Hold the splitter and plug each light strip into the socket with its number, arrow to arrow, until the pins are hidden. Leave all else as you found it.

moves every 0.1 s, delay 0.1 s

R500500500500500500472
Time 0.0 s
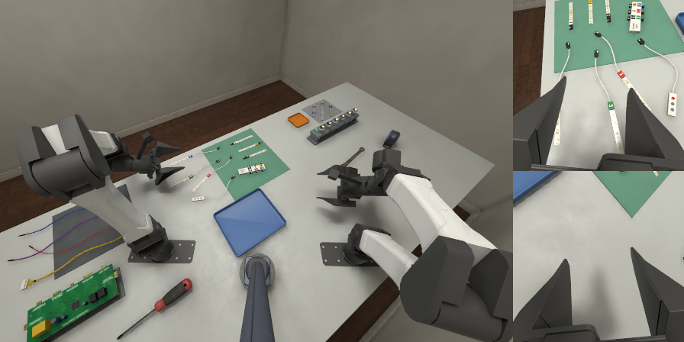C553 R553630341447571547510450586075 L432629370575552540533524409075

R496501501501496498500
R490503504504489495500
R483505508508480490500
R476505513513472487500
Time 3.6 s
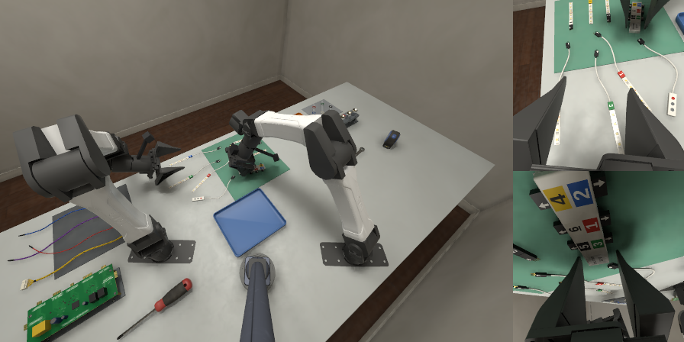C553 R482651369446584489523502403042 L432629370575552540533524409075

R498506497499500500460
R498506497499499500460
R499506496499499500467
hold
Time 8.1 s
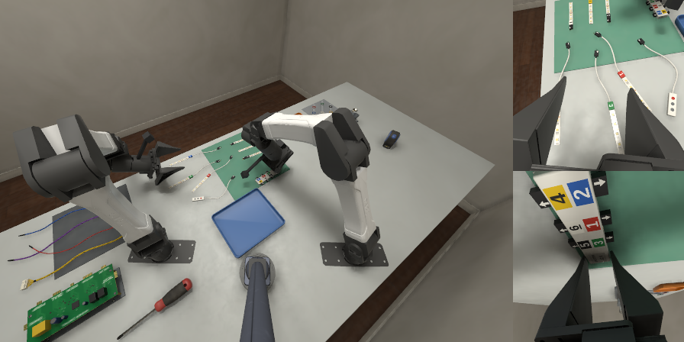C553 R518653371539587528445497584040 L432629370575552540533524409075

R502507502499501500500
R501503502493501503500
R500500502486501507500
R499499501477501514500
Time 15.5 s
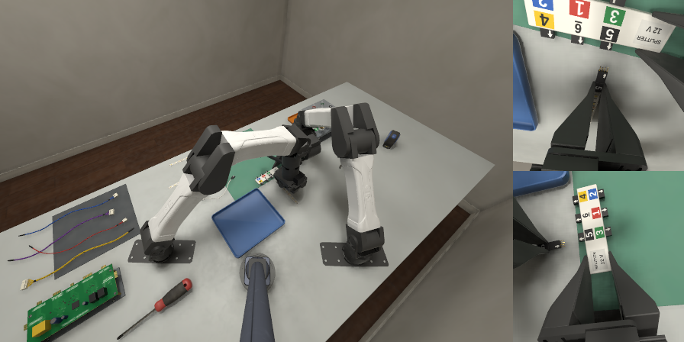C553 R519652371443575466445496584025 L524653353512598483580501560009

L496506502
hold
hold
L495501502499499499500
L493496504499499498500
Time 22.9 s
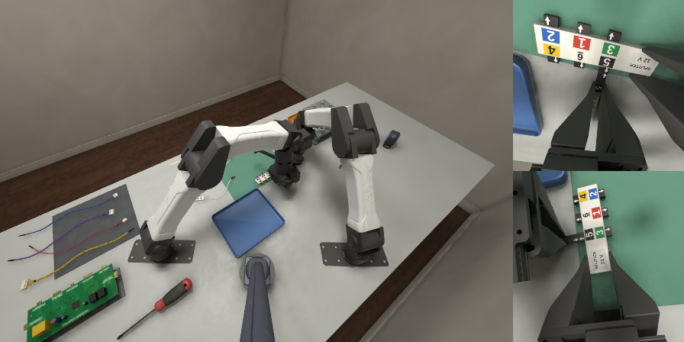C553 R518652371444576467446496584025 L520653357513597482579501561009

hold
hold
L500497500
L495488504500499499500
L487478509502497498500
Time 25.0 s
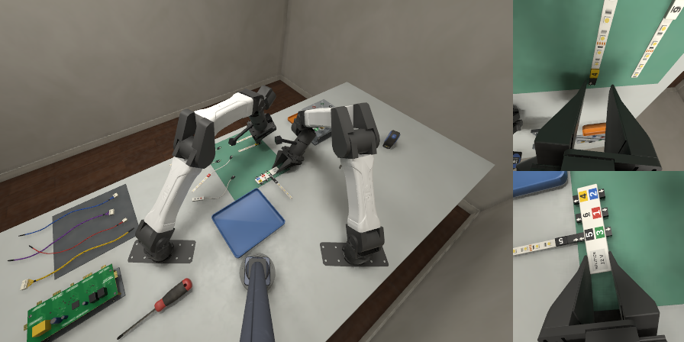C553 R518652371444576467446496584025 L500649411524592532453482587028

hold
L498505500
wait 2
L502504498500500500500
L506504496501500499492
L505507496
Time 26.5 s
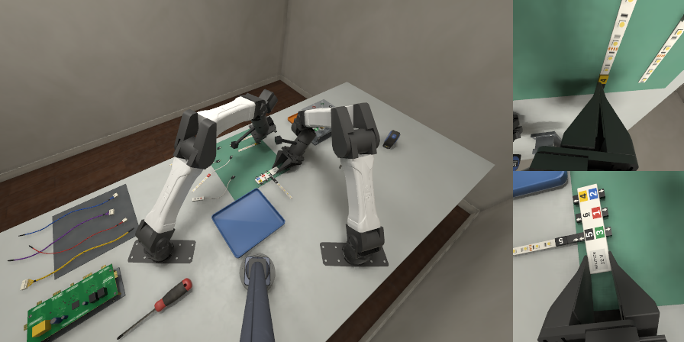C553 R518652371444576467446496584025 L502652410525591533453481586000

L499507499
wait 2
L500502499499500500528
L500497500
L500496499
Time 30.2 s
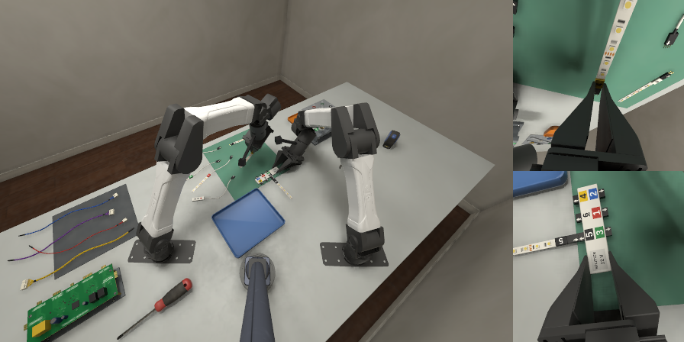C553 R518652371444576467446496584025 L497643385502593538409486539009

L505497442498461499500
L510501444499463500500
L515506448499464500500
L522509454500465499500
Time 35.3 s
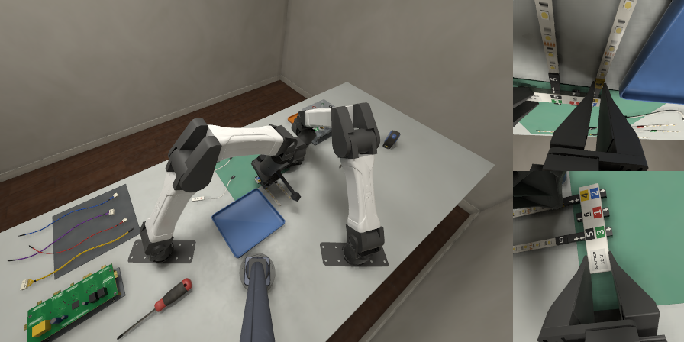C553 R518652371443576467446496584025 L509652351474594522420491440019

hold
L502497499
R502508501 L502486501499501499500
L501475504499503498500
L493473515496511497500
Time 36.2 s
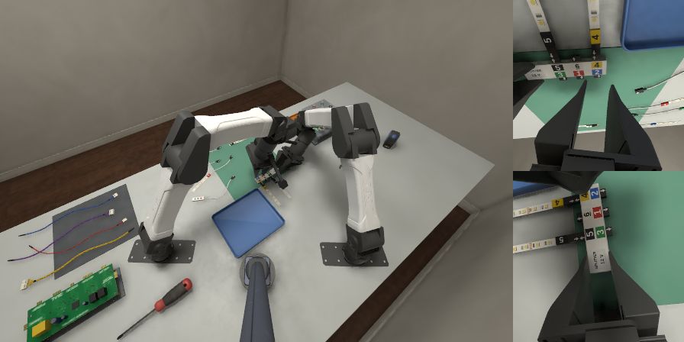C553 R518652371443576467446496584025 L501644362480596518406487467028

R497501499500495499500 L475506544493533498500
R497500502500493499500 L476506546494535498500
R496500503500491499500 L475506548496536499500
R496503502500491499500 L476506550498537499500
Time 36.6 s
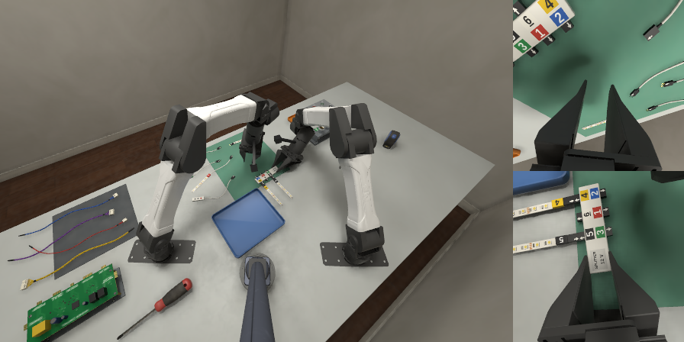C553 R517651372446576463440496580025 L490645382491598517403488520028

R497506501499492499500 L475507551500538498500
R499509499 L477506553502538499500
R499510498498497500500 L479506553504537500500
R500510497 L481506548505534500500
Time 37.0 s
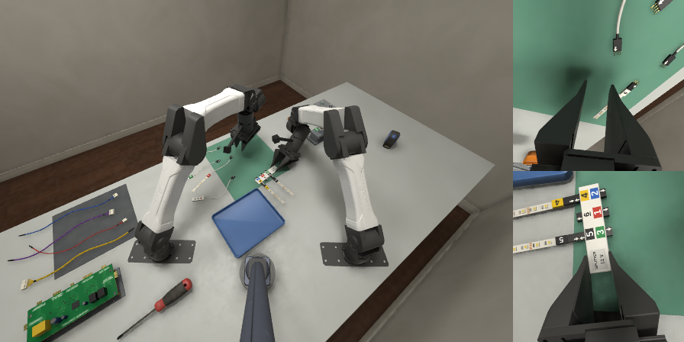C553 R517652372449576460435496576025 L481646402502598521426487566028

L483507538504528501500
L488511526502518501500
L494514515501509501500
L497511506500504500500
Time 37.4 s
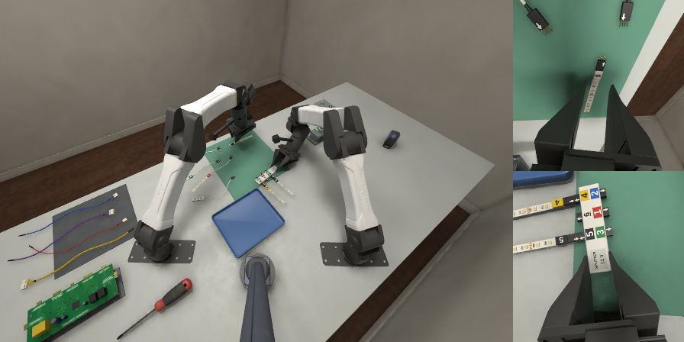C553 R517652372449576460435496576025 L476648412506597524446483582028

hold
hold
L500506499
hold
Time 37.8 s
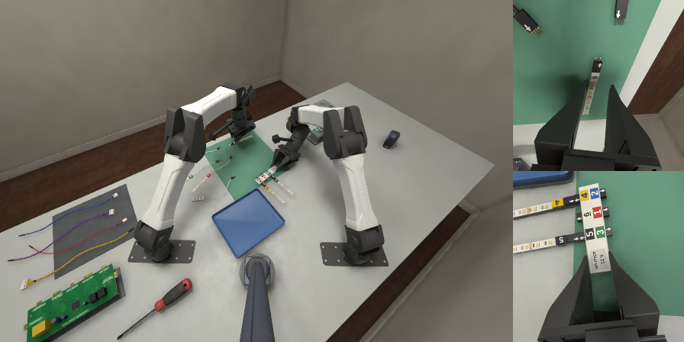C553 R517652372449576460435496576025 L476649413507597525447483583028

L500505500
L504502500500501499500
L507501500502501498492
L506504500
L504506498501501499500
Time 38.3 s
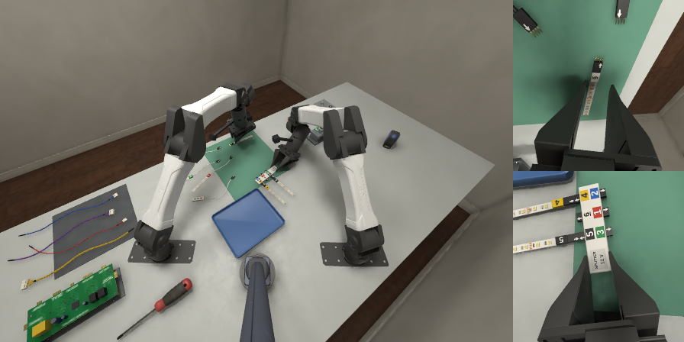C553 R517652372449576460435496576025 L477651413508596525448482583020

L504504499
L505502500
L505501500
L505502500501501499480
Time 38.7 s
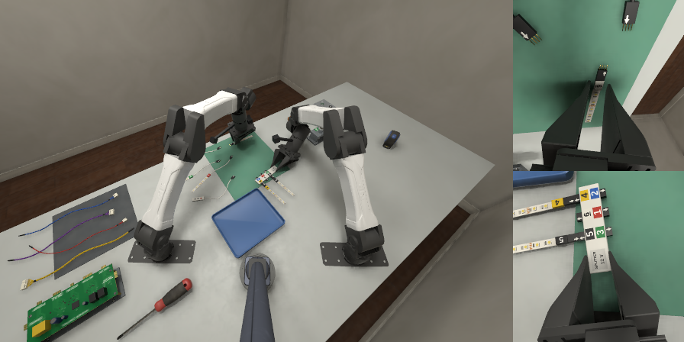C553 R517652372449576460435496576025 L477653412507597525448482584020

hold
hold
hold
hold
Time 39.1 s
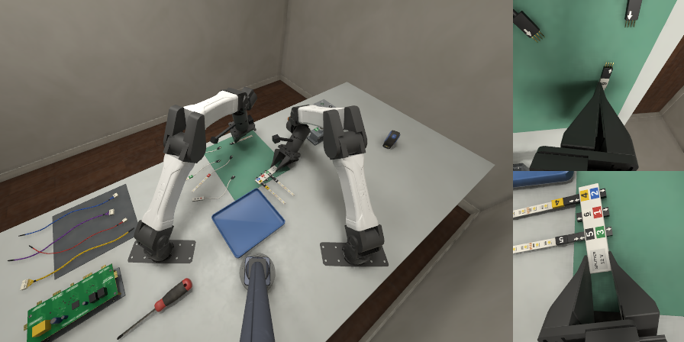C553 R517652372449576460435496576025 L477653412507596526448481584000

hold
L502498499500500499528
L501494499
L500493499499500500500
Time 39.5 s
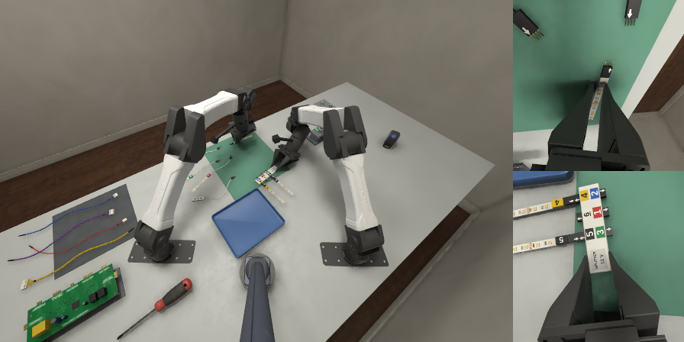C553 R517652372449576460435496576025 L477653412507596526448482584028

L502492499
L502492502500500499500
hold
hold
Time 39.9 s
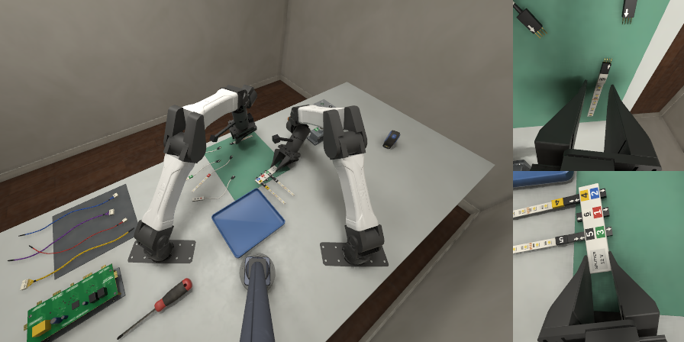C553 R517652372449576460435496576025 L477650412507596525448482584028

hold
hold
L496509501
L492516502498500500492
L493519501498501500500
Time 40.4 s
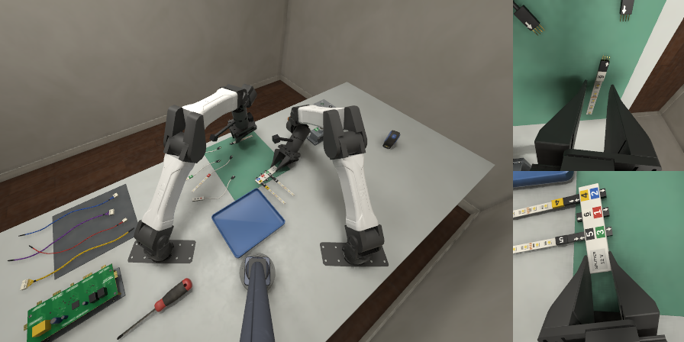C553 R517652372449576460435496576025 L476652413508596525448482584020

L495516501
L497515501
L497515500
L497515500
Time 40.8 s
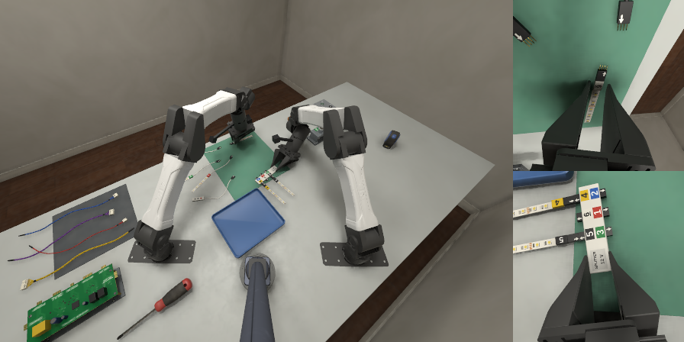C553 R517652372449576460435496576025 L475653413508596525449482584020

L497516500498501500480
hold
L497516501
R500500500500500500500 L498504498498500501506
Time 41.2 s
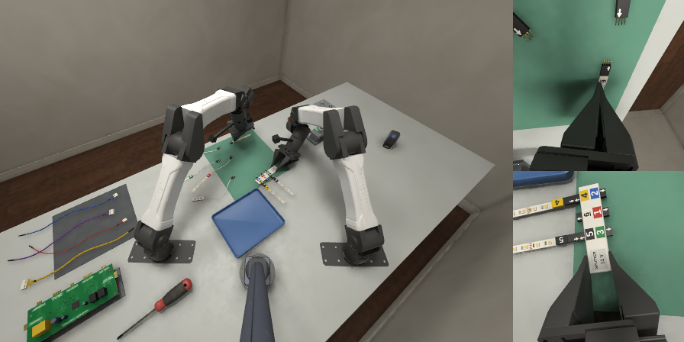C553 R517652372449576460435496576025 L476652414509596527449481584000

hold
hold
hold
hold
L500504500499500500526
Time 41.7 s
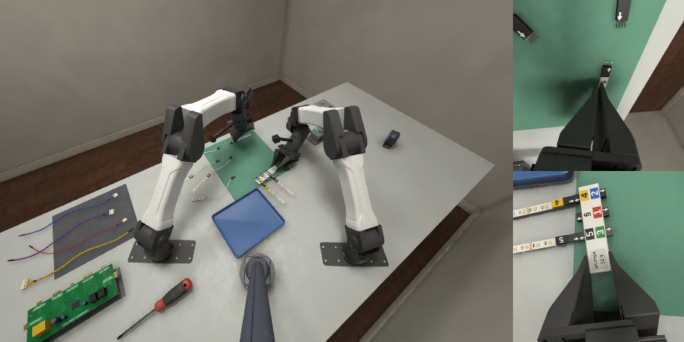C553 R517652372449576460435496576025 L476652413508596526449482584002

hold
L499503500
L499502500
L499501500
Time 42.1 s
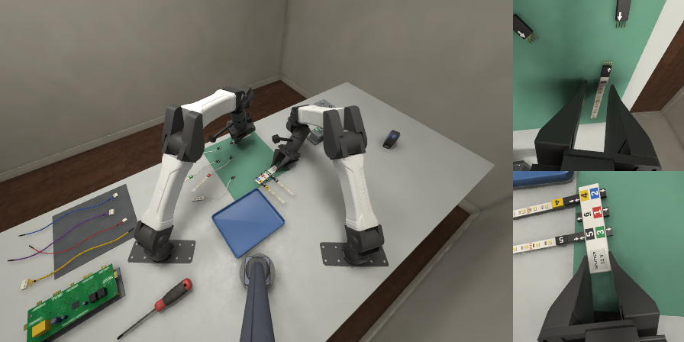C553 R517652372449576460435496576025 L476652413508596526449482584028

hold
L500502501
hold
hold
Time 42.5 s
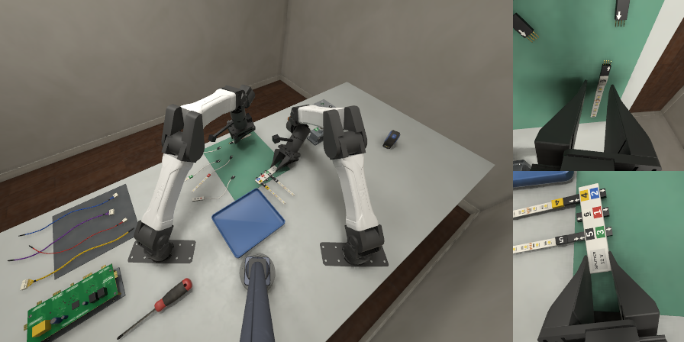C553 R517652372449576460435496576025 L476651413508596526449482584028

hold
L499493496497500495500
L499484493495501488500
L499485498493501483500
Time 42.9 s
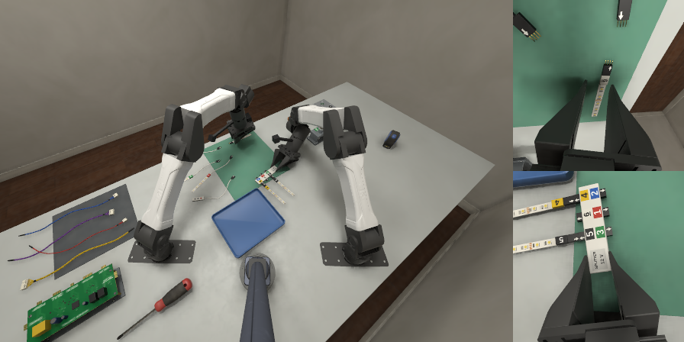C553 R517652372449576460435496576025 L476650412514597522449489585028

L500491505493501481500
L501499507496501487500
L501507504498501494500
L499511501498500498500
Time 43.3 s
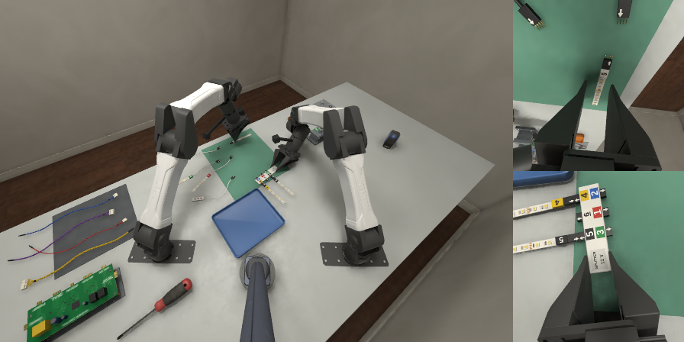C553 R517652372449576460435496576025 L476648413532594516449503586028

hold
hold
hold
L497514499498499501500
L496518501498497501496
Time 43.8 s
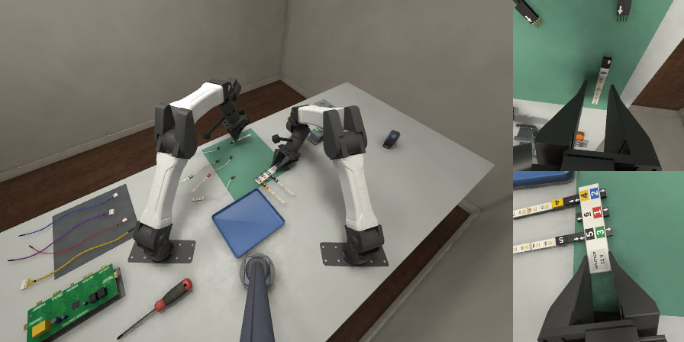C553 R517652372449576460435496576025 L476649414532593516448503586028

L496522501498496501500
L496522502
L496519501
L497515501
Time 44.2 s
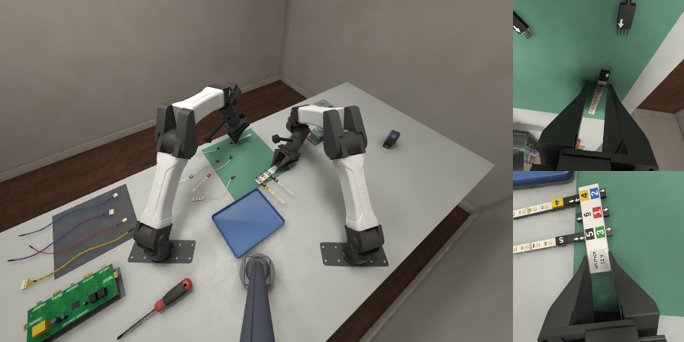C553 R517652372449576460435496576025 L475653414532593516446503584024

L497516501
L497517501499499501476
hold
hold
hold
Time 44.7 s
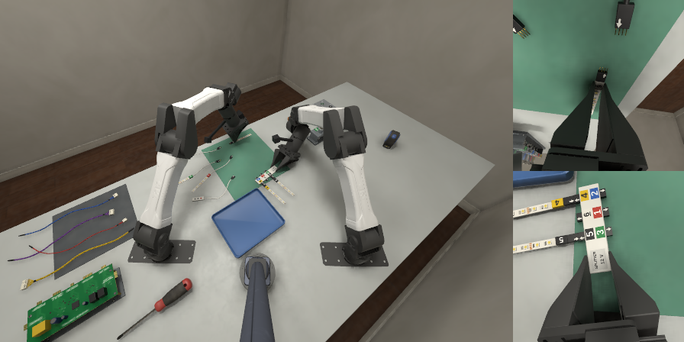C553 R517652372449576460435496576025 L475654415532593517446503584009

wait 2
L503497498500500500500
L508479493501501500500
L514478479
L524481466
L529485456503501499500
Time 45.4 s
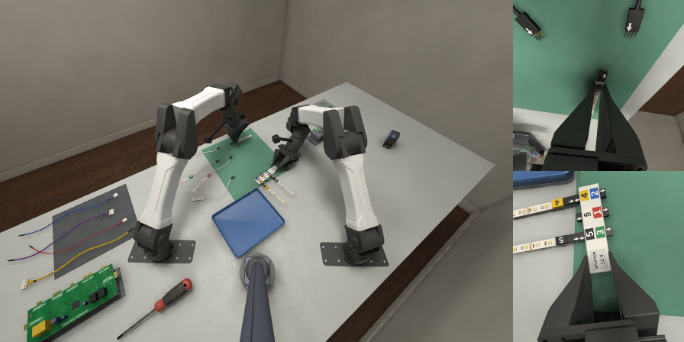C553 R517652372449576460435496576025 L478652409531594515446504584009

L529488456
L523495461
L516505467501500501500
L509515478499500502500
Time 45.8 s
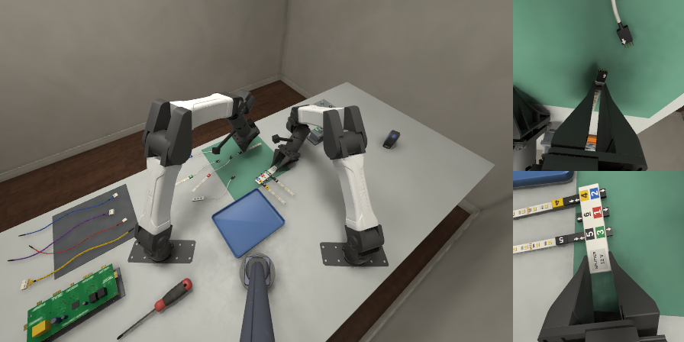C553 R517652372449576460435496576025 L489649392532593517447503585009

L501519489499500502513
L499512497
hold
L499508496
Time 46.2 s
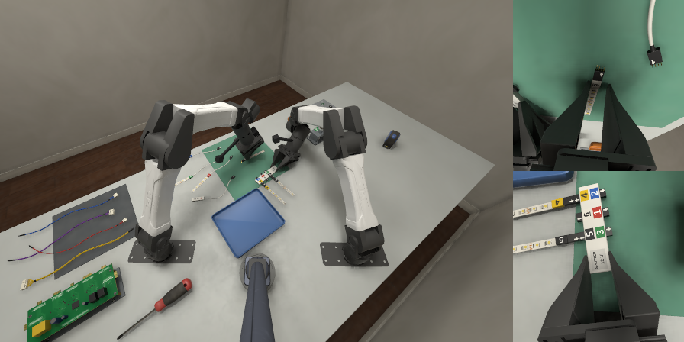C553 R517652372449576460435496576025 L490653389531594517448502585022

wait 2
L497493499499500500500
L496481501500500500500
L499480498497500503500
L504484498496500507506
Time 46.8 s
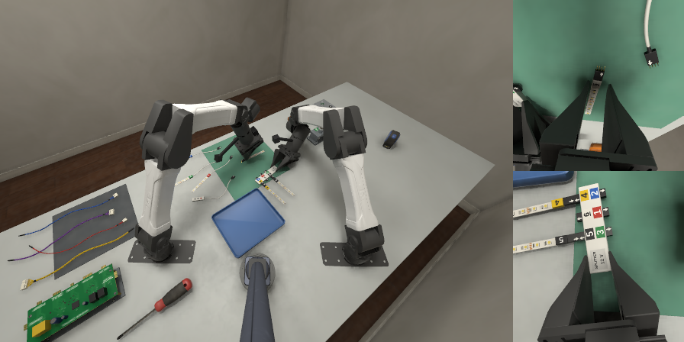C553 R517652372449576460435496576025 L489651388529595514448503585022

L505490501495500509500
L506499500494501509500
L502509497494501507500
L500515496496500505500
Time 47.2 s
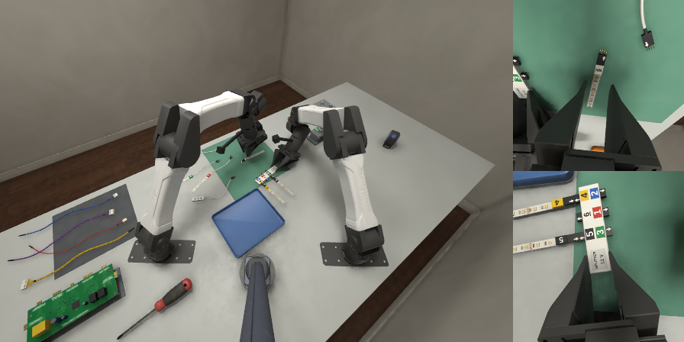C553 R517652372449576460435496576025 L491647388519598508448503585028

L499512497
L500508498
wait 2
L499506500
L498508501500499500496
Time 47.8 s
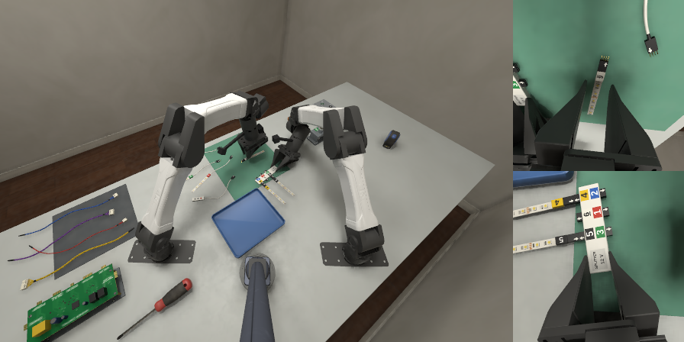C553 R517652372449576460435496576025 L490649388518598506448504585028

L499514500500499501500
L499520498499499501500
L497517500
L499514499
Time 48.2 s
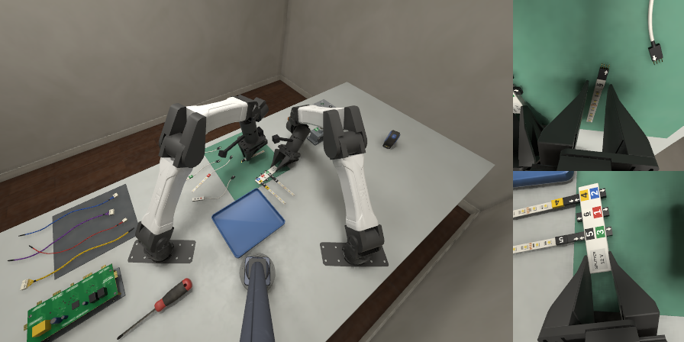C553 R517652372449576460435496576025 L490654388517598506447504585024

L499511499
L498512500499499501476
hold
L499512499
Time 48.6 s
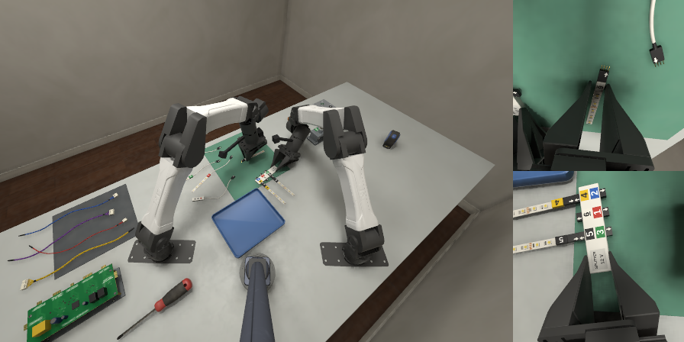C553 R517652372449576460435496576025 L490654388517598507447504585010

hold
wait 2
L499495499500500500500
L500479497501503499500
L499472487501513499500
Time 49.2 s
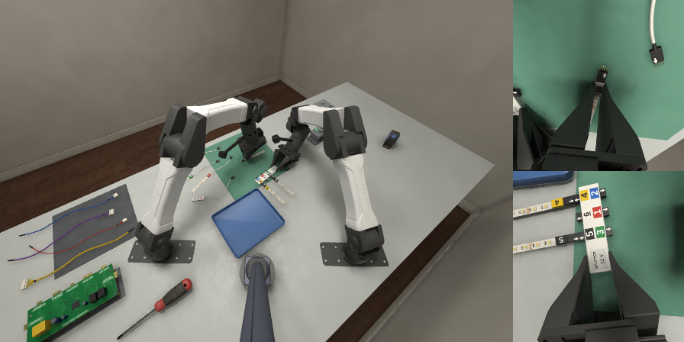C553 R517652372449576460435496576025 L490652386517598505448504585009

L500471477502525497500
L505477463503533496500
L510486452502537497500
L518495449501538498500
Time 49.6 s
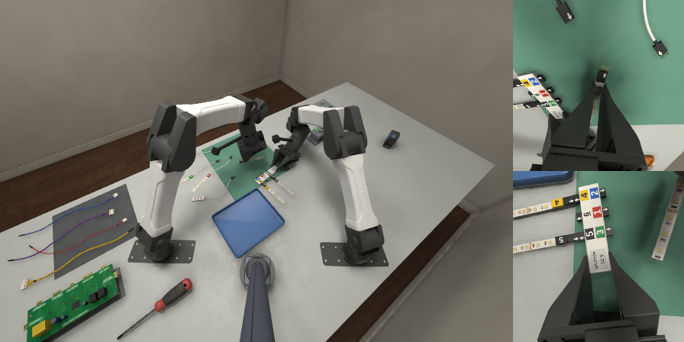C553 R517652372449576460435496576025 L491645373520598499486504599009

L523501452500538498500
L529506456499538499500
L535508461499537500500
L542506468499536500500
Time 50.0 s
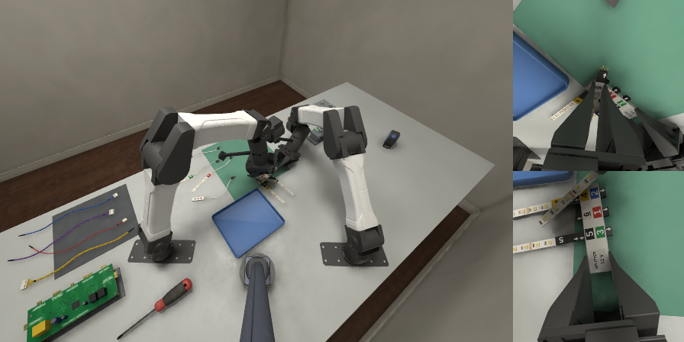C553 R517652372449576460435496576025 L500647358518598490530504595009

L546506475499535500500
L542510486498530500500
L532514494498523500500
L515515500
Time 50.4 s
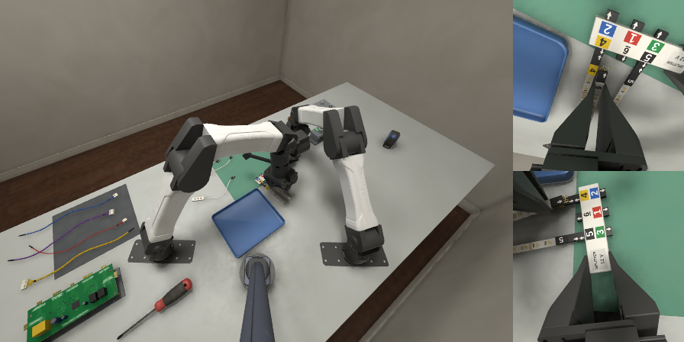C553 R517652372449576460435496576025 L516649351513598483567504574009

L502514504
L498510503
L498507501499500501500
hold
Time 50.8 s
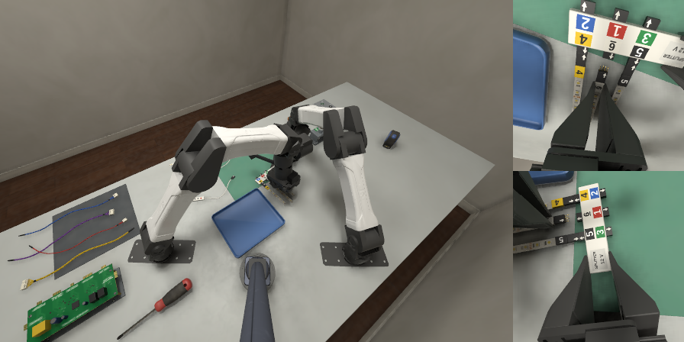C553 R517652372449576460435496576025 L518652352512598482572504569009

hold
L497506503499500502500
L495506505500500503500
L495505506
L497503505
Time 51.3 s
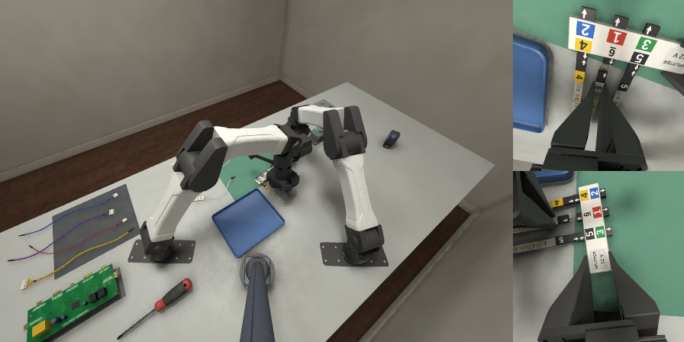C553 R517652372449576460435496576025 L517653353510598482572505569009

L499503504501500501500
hold
hold
L499503502
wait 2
L500503501499500501500
L501502501498500501500
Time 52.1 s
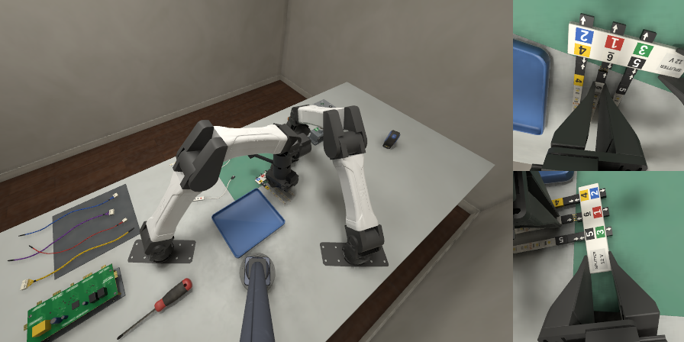C553 R517652372449576460435496576025 L516653354510598483572505569009

hold
L501502501
hold
hold
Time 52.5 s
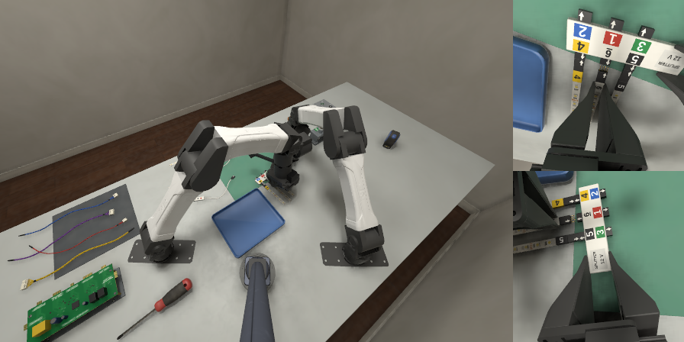C553 R517652372449576460435496576025 L517652354510598482572505569009

L499505501
L498506501499499502500
hold
hold
hold
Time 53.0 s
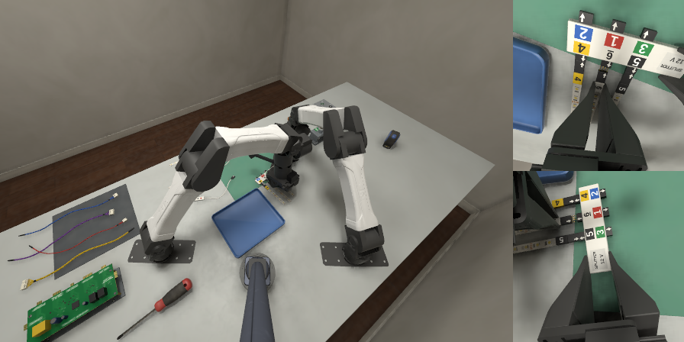C553 R517652372449576460435496576025 L517653353509598481572506569009

L501498501501501500500
L502494500502501499500
L501494501502501499500
hold
hold
L501494500
L501493500502501499500
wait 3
R503500499500499498500 L490496509503499502500
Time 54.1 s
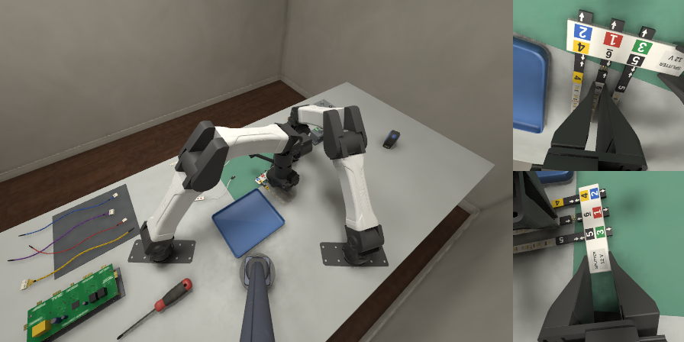C553 R517652372449576460435496576025 L517653353509598482572506569009

R509502497500498496500 L480498518505498504500
R522515489499494490500 L470498525508497508500
R535529481497490483500 L458498535510495513500
R542536477496487479500 L450497542512493516500
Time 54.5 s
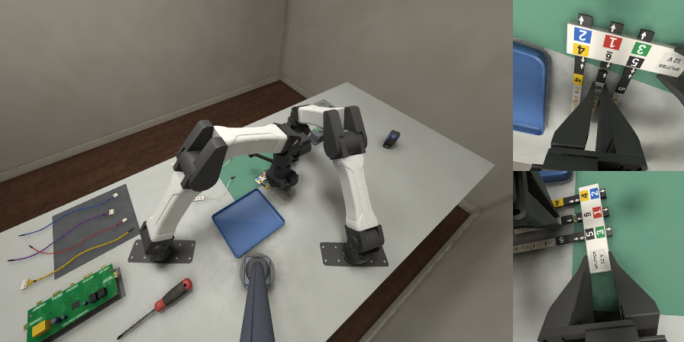C553 R518653373450577460435497576025 L515653355509598483572505569009

R547540473495485477500 L443496547514493518500
R548540473495485476500 L441495547514492518500
R548540473
hold
hold
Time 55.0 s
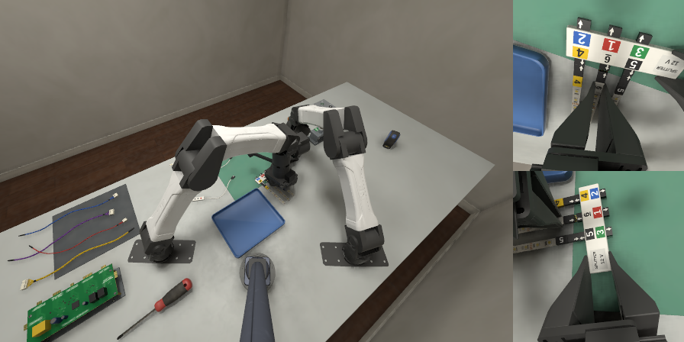C553 R518653373450577460435497576025 L514653356509598484572504569009

L445495543
hold
hold
R532524481497490484500 L464496527509496513500
R517509489499495492500 L483497511505498507500
R507500496501498497500 L496497500501500502500
R499494502502501501500 L507498491499502498500
R498494505503501501500 L509498489498503497500
R498495506504501502500 L509498489
R498495507 L508498490498502498500
L508498491
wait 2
R500496504503501500500 L504499496499501499500
R503497502502501499500 L500500499500500500510
R503497501 L500500500
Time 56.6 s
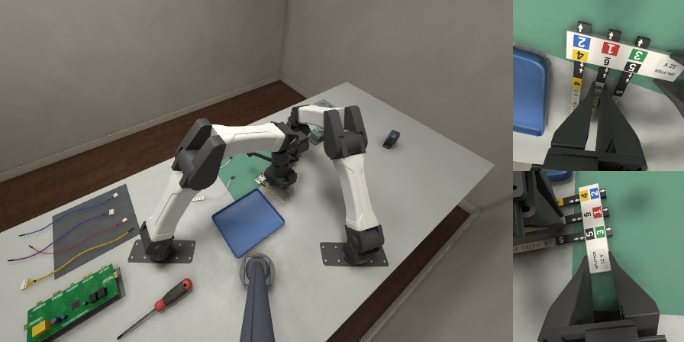C553 R517652373448576461436496577025 L516653355511598482573504569009

R503498501501500499500
hold
L500498499
L497487502501498500500
L494476506502494499500
